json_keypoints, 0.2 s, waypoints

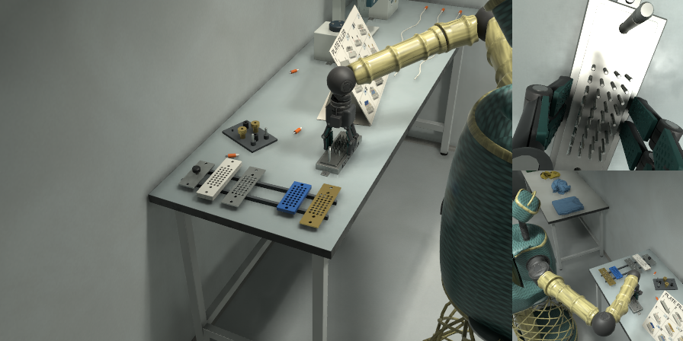R 615 -410 38, 0 -1 -100, -100 0 0, 66. Base. Camera 13 1145 1140, 41 -70 -58, -88 -47 -5
{"arm": {"points": [615.7, -408.6, 157.8, 658.4, -409.7, 37.8, 572.5, -409.7, 38.0]}, "base": [0.0, 0.0, 0.000]}

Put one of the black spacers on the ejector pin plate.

{"arm": {"points": [615.1, -409.1, 159.9, 658.4, -409.8, 40.0, 572.5, -409.6, 39.7]}}
